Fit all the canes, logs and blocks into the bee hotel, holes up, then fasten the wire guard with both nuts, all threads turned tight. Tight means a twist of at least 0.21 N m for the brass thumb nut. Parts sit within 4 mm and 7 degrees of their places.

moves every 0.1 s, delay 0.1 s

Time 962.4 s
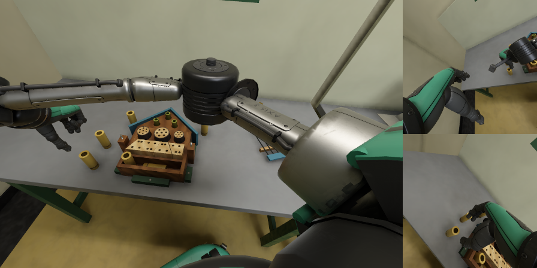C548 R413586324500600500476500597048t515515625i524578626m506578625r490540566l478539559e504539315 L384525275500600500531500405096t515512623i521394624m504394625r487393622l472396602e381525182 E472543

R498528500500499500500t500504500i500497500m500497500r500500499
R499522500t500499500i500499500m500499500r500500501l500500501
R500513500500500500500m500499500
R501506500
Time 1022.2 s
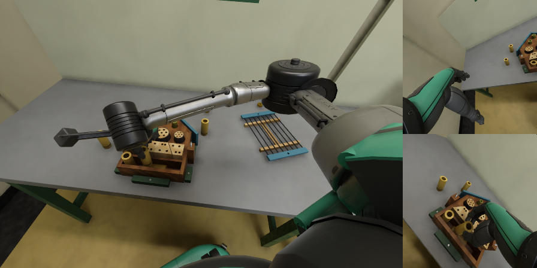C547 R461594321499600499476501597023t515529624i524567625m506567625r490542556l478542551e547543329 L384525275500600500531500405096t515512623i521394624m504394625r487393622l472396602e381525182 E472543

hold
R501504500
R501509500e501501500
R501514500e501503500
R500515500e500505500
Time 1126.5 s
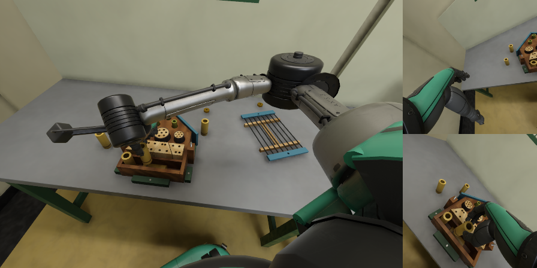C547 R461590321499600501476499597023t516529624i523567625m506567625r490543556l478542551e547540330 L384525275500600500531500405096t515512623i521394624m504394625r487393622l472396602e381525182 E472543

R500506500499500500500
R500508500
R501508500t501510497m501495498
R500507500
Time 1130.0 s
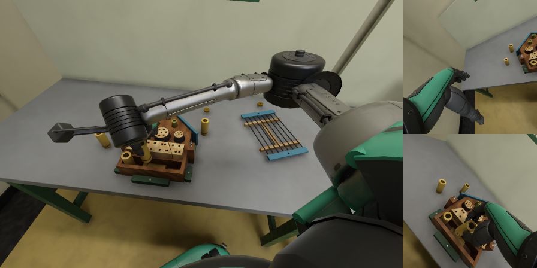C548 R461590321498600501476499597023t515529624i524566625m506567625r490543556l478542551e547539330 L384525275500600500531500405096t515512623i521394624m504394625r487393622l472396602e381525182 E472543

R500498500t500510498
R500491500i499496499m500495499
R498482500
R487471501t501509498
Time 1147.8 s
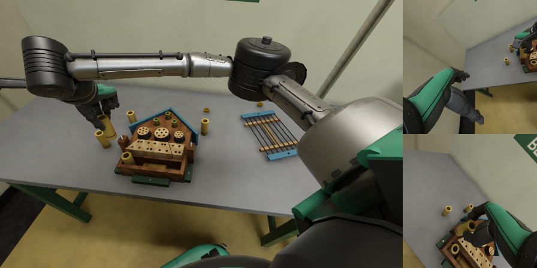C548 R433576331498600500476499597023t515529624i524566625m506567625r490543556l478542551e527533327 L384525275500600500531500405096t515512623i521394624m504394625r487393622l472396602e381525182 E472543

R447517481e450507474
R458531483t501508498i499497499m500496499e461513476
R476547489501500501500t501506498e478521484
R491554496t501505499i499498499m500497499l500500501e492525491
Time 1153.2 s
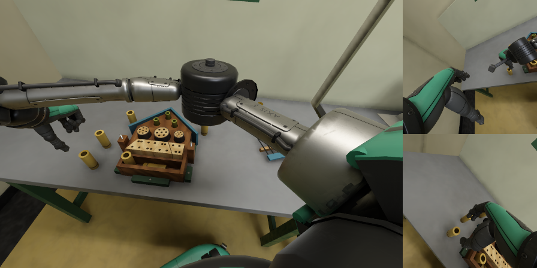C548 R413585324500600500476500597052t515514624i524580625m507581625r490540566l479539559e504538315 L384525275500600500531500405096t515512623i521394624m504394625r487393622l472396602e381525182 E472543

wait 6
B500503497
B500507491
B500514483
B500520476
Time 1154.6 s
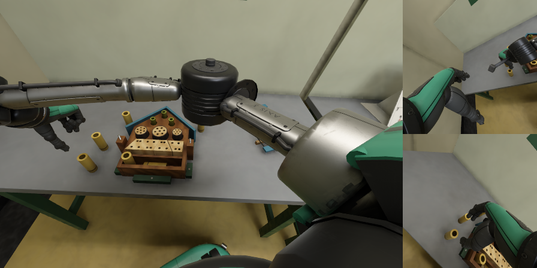C548 R413585324499600500476500597052t515514624i524580625m507581625r490540566l479539559e503538315 L384525275500600500531500405096t515512623i521394624m504394625r487393622l472396602e381525182 E472543

B502545444
B503549440
B503552436
R498500500 B503554433
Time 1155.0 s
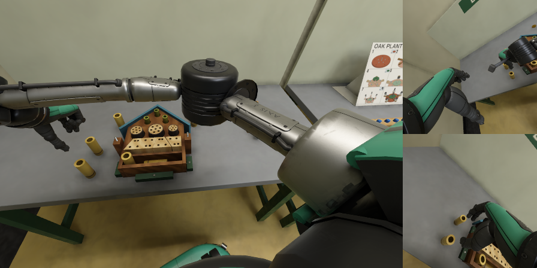C548 R412585324499600500476500597052t515514624i524580625m507581625r490540566l479539559e503538315 L384525275500600500531500405096t515512623i521394624m504394625r487393622l472396602e381525183 E472543

B503557430
B503559429
B503559428
B504559427
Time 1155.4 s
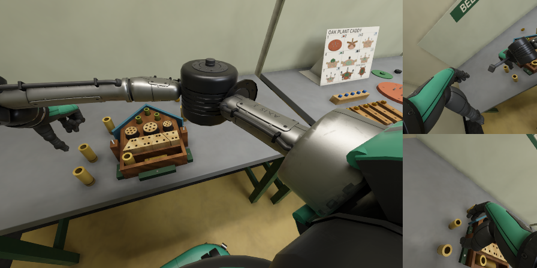C548 R412585324499600500476500597052t515514624i524580625m507581625r490540566l479539559e503538315 L384525275500600500531500405096t515512623i521394624m504394625r487393622l472396602e381525182 E472543

B504559427
B504558428
B503556431
B503554434
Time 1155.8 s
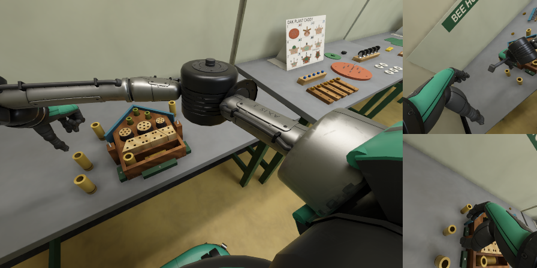C548 R413585324500600500476500597052t515514624i524580625m507581625r490540566l479539559e504538315 L384525275500600500531500405096t515512623i521394624m504394625r487393622l472396602e381525183 E472543

B502551437
B502548441
B502544446
B502540452
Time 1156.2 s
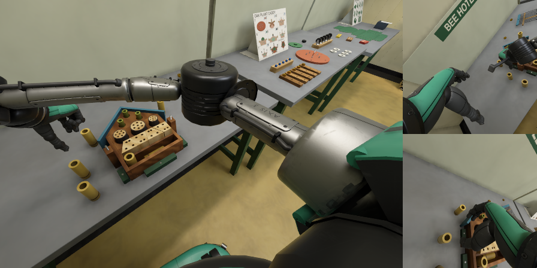C547 R413585324500600500476500597052t515514624i524580625m507581625r490540566l479539559e504538315 L384525275500600500531500405096t515512623i521394624m504394625r487393622l472396602e381525183 E472543

B501535457
B500529464
B500524471
B500518478
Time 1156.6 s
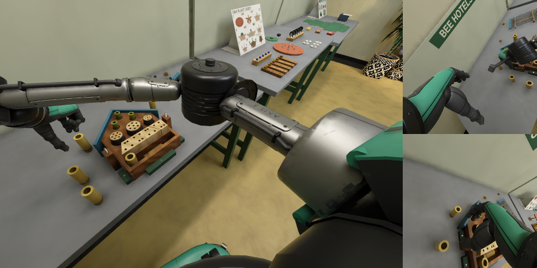C548 R413585324500600500476500597052t515514624i524580625m507581625r490540566l479539559e504538315 L384525275500600500531500405096t515512623i521394624m504394625r487393622l472396602e382525182 E472543

B500512485
B500506492
hold
hold
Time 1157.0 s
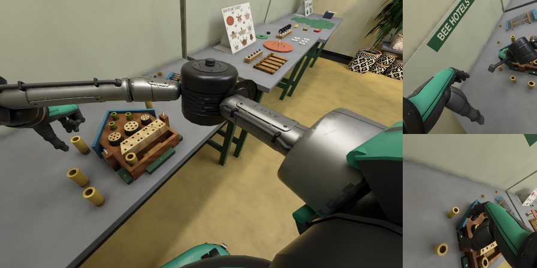C548 R413585324500600500476500597052t515514624i524580625m507581625r490540566l479539559e504538315 L384525275500600500531500405096t515512623i521394624m504394625r487393622l472396602e382525183 E472543

hold
hold
hold
hold
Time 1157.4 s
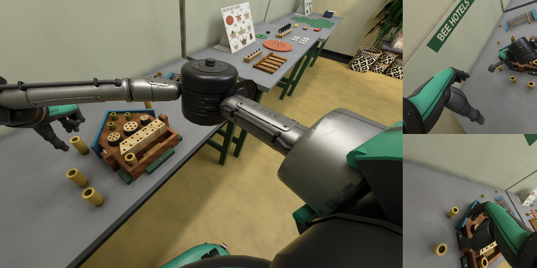C548 R413585324500600500476500597052t515514624i524580625m507581625r490540566l479539559e503538315 L384525275500600500531500405096t515512623i521394624m504394625r487393622l472396602e381525182 E472543

hold
hold
E504497
E523487
E552472
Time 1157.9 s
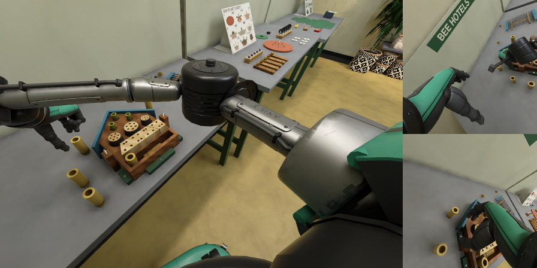C547 R413585324500600500477500597052t515514624i524580625m507581625r490540566l479539559e504538314 L384525275500600500530500405096t515512623i521394624m504394625r487393622l472396602e381525183 E473543

E578458
E585454
E569463
hold
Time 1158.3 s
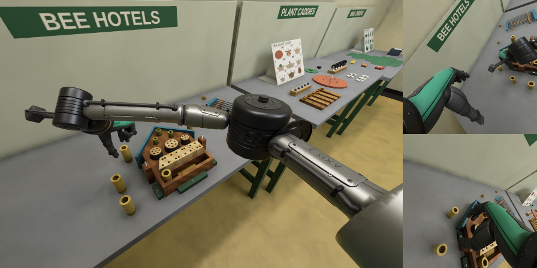C539 R443588343500600500505500600052t515514624i524580625m507581625r490540566l479539559e527541308 L402528304500600500502500400096t515512623i521394624m504394625r487393622l472396602e372528217 E489534

hold
hold
hold
hold
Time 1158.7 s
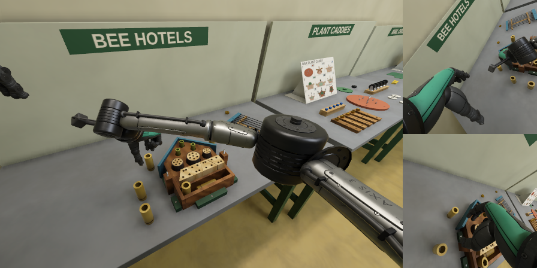C536 R455589347500600500515500599052t515514624i524580625m507581625r490540566l479539559e535542304 L410529313500600500492500400096t515512623i521394624m504394625r487393622l472396602e371529229 E495531

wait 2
Rt499499500i499501500m499499500
Rt500494501i498508501m499488495
Rt500485501i495517501m498471479
Rt500479499i495519500m500466460
Rt500481497i494517497m501477458
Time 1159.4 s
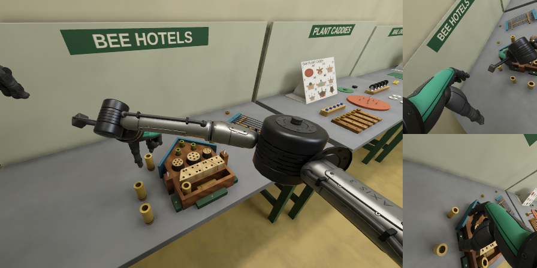C536 R455589347500600500515500599058t515503625i521593627m504558612r490540566l479539559e535542304 L410529313500600500492500400096t515512623i521394624m504394625r487393622l472396602e371529229 E495531

Rt500488498m501491475
hold
Ri499503499m500500495
hold
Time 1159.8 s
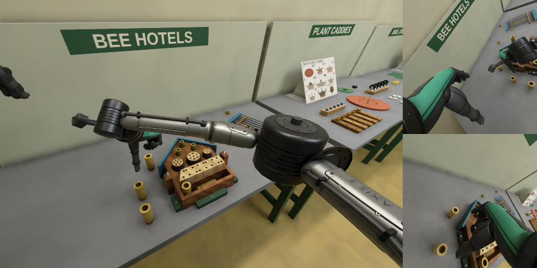C536 R455589347500600500515500599070t515488623i516603625m506543578r490540566l479539559e535542304 L410529313500600500492500400096t515512623i521394624m504394625r487393622l472396602e371529229 E495531

hold
hold
R506500499500502500500t500509501i500496501
R513500498500506500500
R522500497500511500500i500496501
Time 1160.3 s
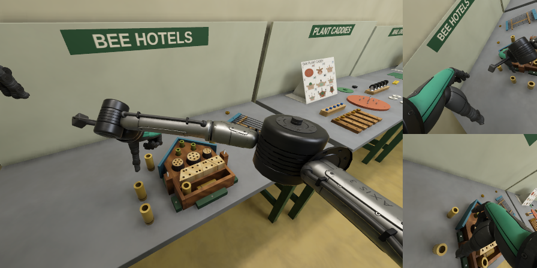C536 R456589347500600500516500599069t515490623i516605624m506543574r490540566l479539559e536542304 L410529313500600500492500400096t515512623i521394624m504394625r487393622l472396602e371529229 E495531

R529500497500515500500t500502501i500496501
R531501497500517500500i500496500
R531501497499519500500i499497500e513501502
R529501496499519499500e511496502
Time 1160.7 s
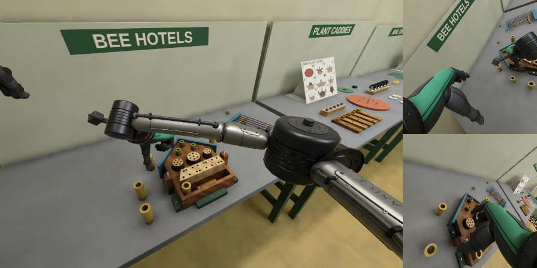C536 R466589346499600501534500594060t515496625i516598625m506543574r490540566l479539559e542544305 L410529313500600500492500400096t515512623i521394624m504394625r487393622l472396602e371529229 E495531

R528500496500519499500t500500499e509491503
R527501496500519499500e510490502
R527500497499519500500e511489502
R528500497499519500500e511488502
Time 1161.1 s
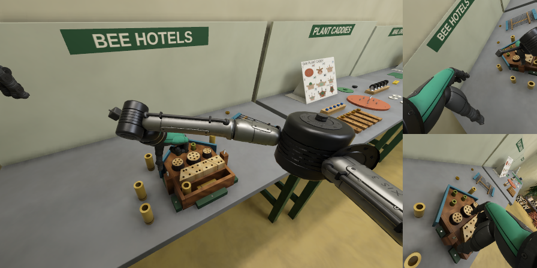C536 R478589345500600501558499581059t515497624i515598625m506543574r490540566l479539559e547541306 L410529313500600500492500400096t515512623i521394624m504394625r487393622l472396602e371529229 E495531

R529501496499518499500e511489502
R530500497500518499500e514486501
R532501497500518500500e518483500
R537504496500516500500e524478499
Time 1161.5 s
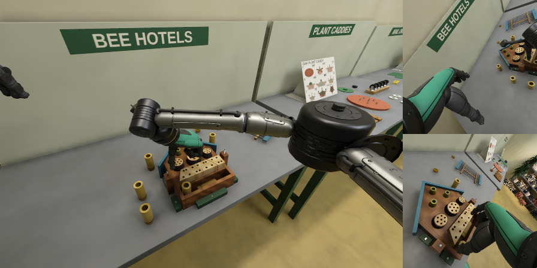C536 R489589343500600501578500563059t515496624i515598625m506543574r490540566l479539559e552536306 L410528313500600500492500400096t515512623i521394624m504394625r487393622l472396602e371529229 E495531

R540510495499512500500e526477498
R532519496499507500500e519483498
R520526497e510488498
R509522499e502494499
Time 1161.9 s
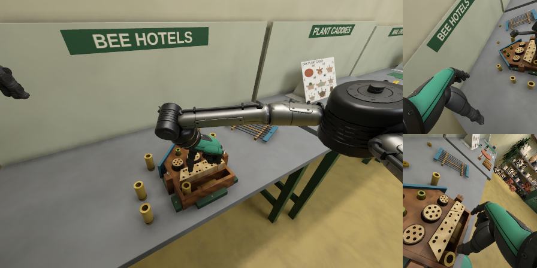C536 R504594342499600501587500548059t515496624i515598625m506543574r490540566l479539559e561528306 L410529313500600500492500400096t515512623i521394624m504394625r487393622l472396602e371529229 E495531

R503514500
R500506500
R500504500
hold
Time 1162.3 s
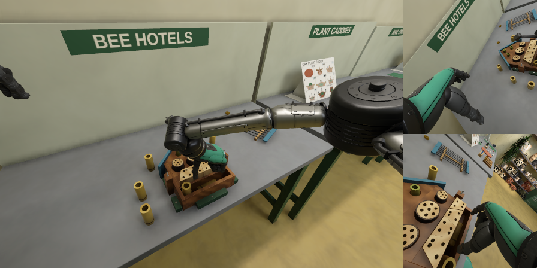C536 R507601342500600500588500548059t515496624i515598625m506543574r490540566l479539559e562528306 L410529313500600500492500400096t515512623i521394624m504394625r487393622l472396602e372529229 E495531

hold
hold
hold
R500500499
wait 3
R499504500
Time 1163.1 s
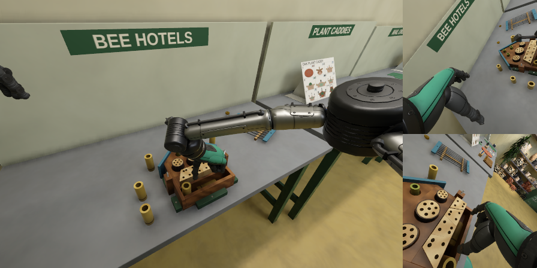C536 R507601341500600500588500548059t515496624i515598625m506543574r490540566l479539559e562528306 L410529313500600500492500400096t515512623i521394624m504394625r487393622l472396602e371529229 E495531

R498509501
R498513501
R500513501
R501514500500500499500
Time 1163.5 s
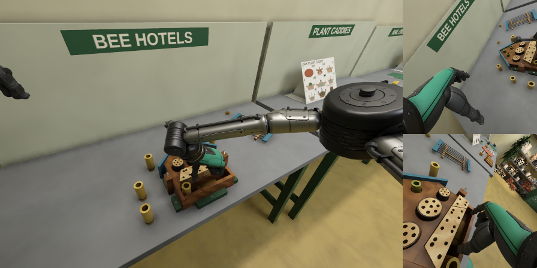C536 R506605342500600500588500548059t515496624i515598625m506543574r490540566l479539559e561530306 L410529313500600500492500400096t515512623i521394624m504394625r487393622l472396602e371529229 E495531

R501514500
R500514500
R500514500
R500512499
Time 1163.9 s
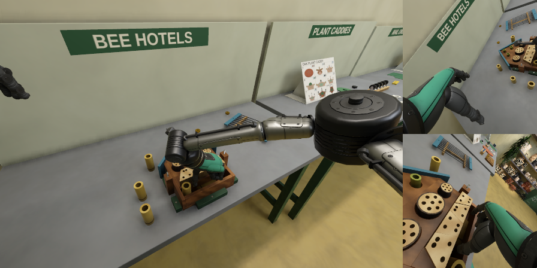C536 R506611342501600500588500548059t515496624i515598625m506543574r490540566l479539559e559533306 L410529313500600500492500400096t515512623i521394624m504394625r487393622l472396602e371529229 E495531

R500509500
R500505500
R500503500
hold
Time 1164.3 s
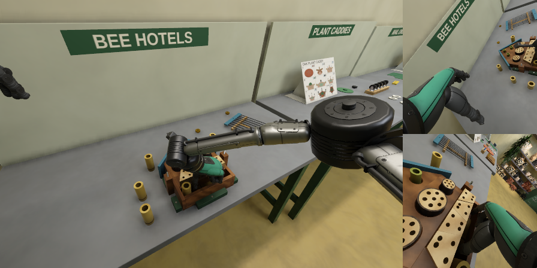C536 R506614342501600500588500548059t515496624i515598625m506543574r490540566l479539559e559535306 L410529313500600500492500400096t515512623i521394624m504394625r487393622l472396602e371529229 E495531

R500501500
hold
hold
hold
R500502500
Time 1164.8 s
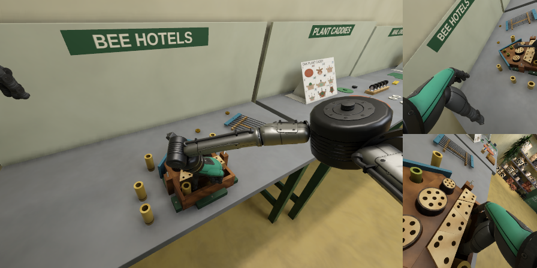C536 R506615342501600500588500548059t515496624i515598625m506543574r490540566l479539559e559536306 L410529313500600500492500400096t515512623i521394624m504394625r487393622l472396602e371529229 E495531

R500506500
R500508500
R500508500
R500507500
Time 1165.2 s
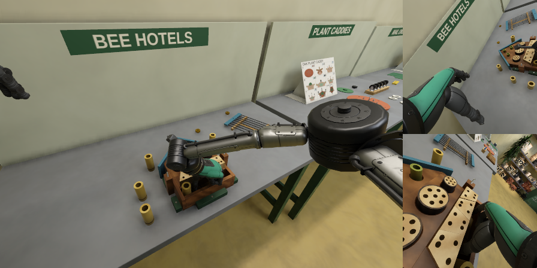C536 R506617342501600500588499548059t515496624i515598625m506543574r490540566l479539559e558537307 L410529313500600500492500400096t515512623i521394624m504394625r487393622l472396602e371529229 E495531

R500506499
hold
R500501500
R500501500e499497500
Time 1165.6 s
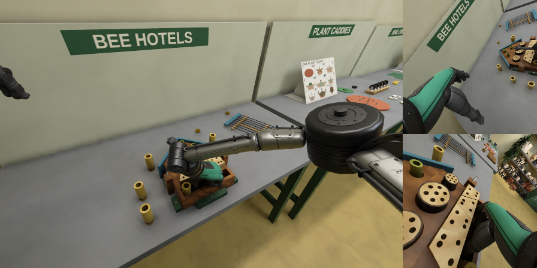C536 R506619342501600500588499548059t515496624i515598625m506543574r490540566l479539559e558538306 L410529313500600500492500400096t515512623i521394624m504394625r487393622l472396602e371529229 E495531

hold
hold
Rt499503500i500497500
Rt500507501i501494501m500500499
Rt500511501i501490501m500500497r500500497l500500498
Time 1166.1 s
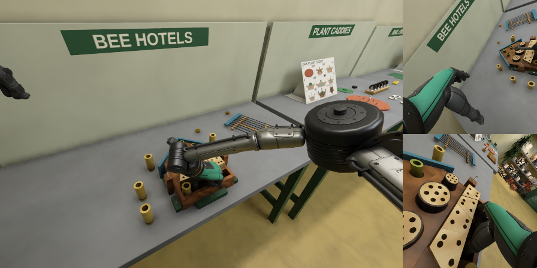C536 R506620342501600500587500548056t515498624i515596625m506543574r490540566l479539559e557537307 L410529313500600500492500400096t515512623i521394624m504394625r487393622l472396602e371529229 E495531

R499500499t500513501i500488501
R498500499t500507500i500494500m501500497r500500497l501500497
Rt500510500i500491500m501500497r500500497
Rm500500497l501501498
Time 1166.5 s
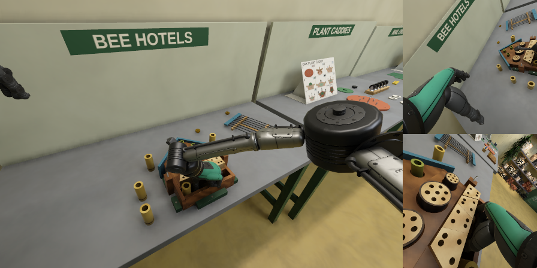C536 R505620342501600500587500548048t515504625i515590626m506543571r490540563l479539557e557538306 L410529313500600500492500400096t515512623i521394624m504394625r487393622l472396602e371529229 E495531

R500500499t501511500i501488500m500500497r500500497l500500498
Rm500500497l500500498
Rt500512500m500500497r500501497l500500498
hold
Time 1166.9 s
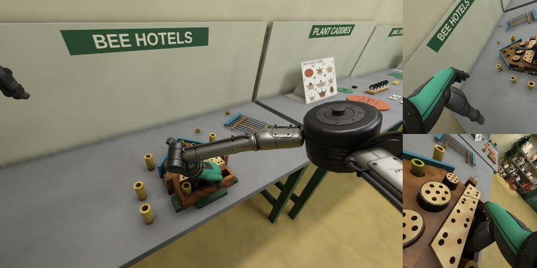C536 R505620342501600500587500548047t515504625i515589626m506544567r490540560l479540554e557538307 L410529313500600500492500400096t515512623i521394624m504394625r487393622l472396602e371529229 E495531

Rm500500497r500501498l500501498
hold
Rm500501498r500501498
hold
Rt501512500m500501499r500501499l500501499
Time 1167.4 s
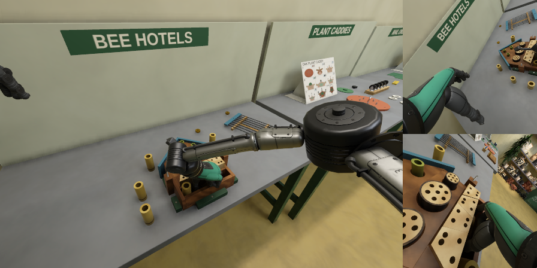C536 R505620342501600500587500548047t515504625i516590626m506544564r490542557l478541552e557538307 L410529313500600500492500400096t515512623i521394624m504394625r487393622l472396602e371529229 E495531

hold
hold
R500497500
R500494500
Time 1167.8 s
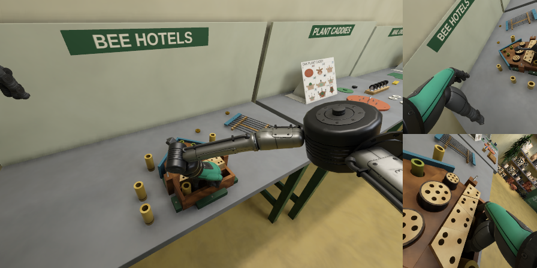C536 R505620342501600500588500548048t515504625i516590626m506545563r490542556l478542551e557538307 L410529313500600500492500400096t515512623i521394624m504394625r487393622l472396602e371529229 E495531

R500492500
R500492500
R500492500
R500491500
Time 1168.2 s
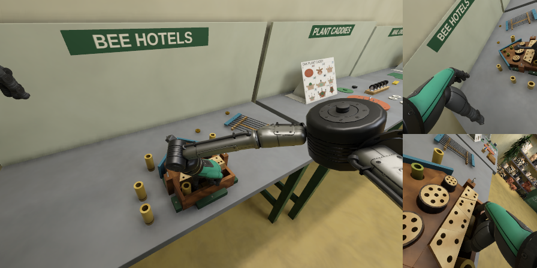C536 R505617342501600500588500548048t515504625i516590626m506545563r490542556l478542551e557537307 L410529313500600500492500400096t515512623i521394624m504394625r487393622l472396602e371529229 E495531

R500491500
R501492500
R501493499
R500492499
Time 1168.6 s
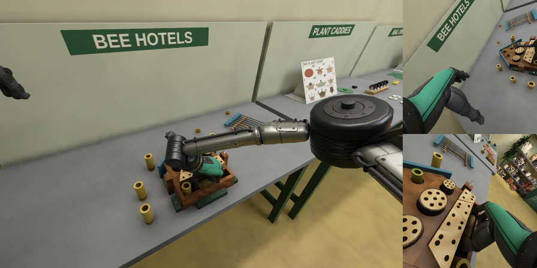C536 R506614342500600500588500548048t515504625i516590626m506545563r490542556l478542551e558535307 L410529313500600500492500400096t515512623i521394624m504394625r487393622l472396602e371529229 E495531

R500492500
R500493500
R500496500
hold
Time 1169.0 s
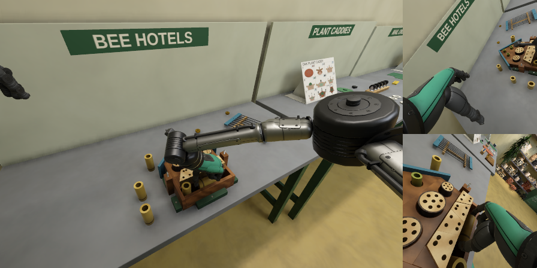C536 R506611341501600500588500548048t515504625i516590626m506545563r490542556l478542551e559534306 L410529313500600500492500400096t515512623i521394624m504394625r487393622l472396602e371529229 E495531

hold
R500494500
R500489500
R500484500
R500483499e503488499
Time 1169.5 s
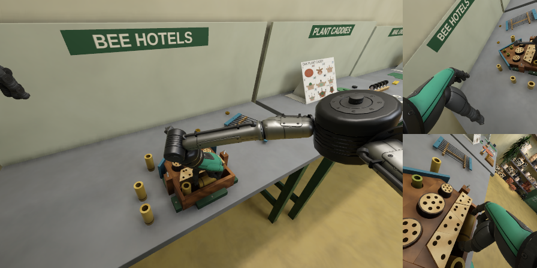C536 R505609342500600500588500548048t515504625i516590626m506545563r490542556l478542551e559533306 L410529313500600500492500400096t515512623i521394624m504394625r487393622l472396602e371529229 E495531

R500482500
R500482500
R500482500
R501482500
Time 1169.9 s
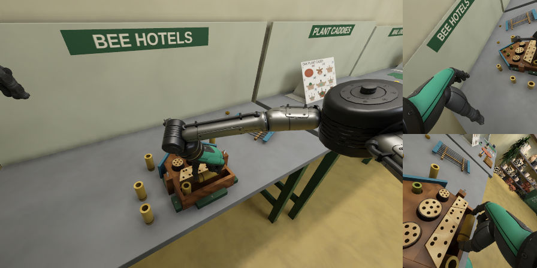C536 R505602342500600500588500548048t515504625i516590626m506545563r490542556l478542551e560528306 L410529313500600500492500400096t515512623i521394624m504394625r487393622l472396602e371529229 E495531

R501485500
R500489500
R499494499
R500497499
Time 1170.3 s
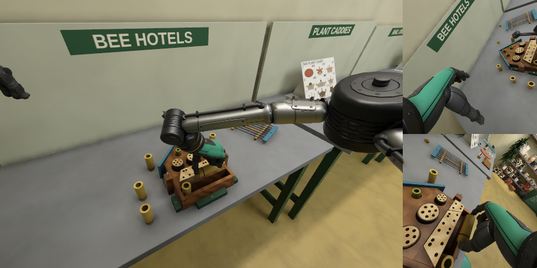C536 R506596342501600500588500548048t515504625i516590626m506545563r490542556l478542551e561526306 L410529313500600500492500400096t515512623i521394624m504394625r487393622l472396602e371529229 E495531

R500498500
hold
hold
hold
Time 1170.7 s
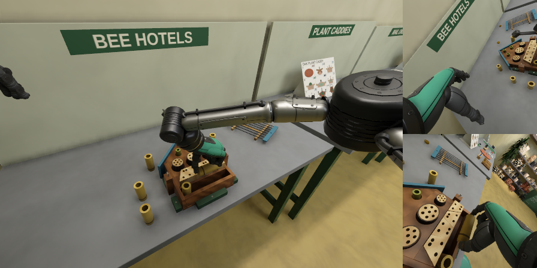C536 R505595342501600500588500548048t515504625i516590626m506545563r490542556l478542551e561525306 L410529313500600500492500400096t515512623i521394624m504394625r487393622l472396602e371529229 E495531

R507498503
R515496508
R527494516
R536495522e524493495
R541496525500504500500
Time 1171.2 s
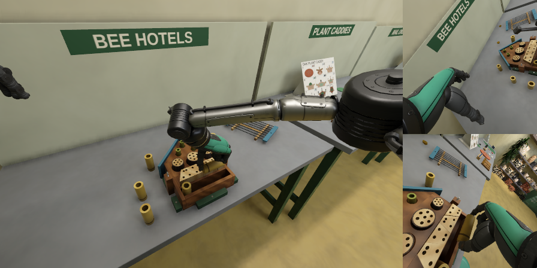C536 R511593345501600500588500548048t515504625i516590626m506545563r490542556l478542551e566525305 L410529313500600500492500400096t515512623i521394624m504394625r487393622l472396602e372529229 E495531

R540498526500509500500
R539499526500513500500
R539500526501515500500
R540500526501516500500e509502497
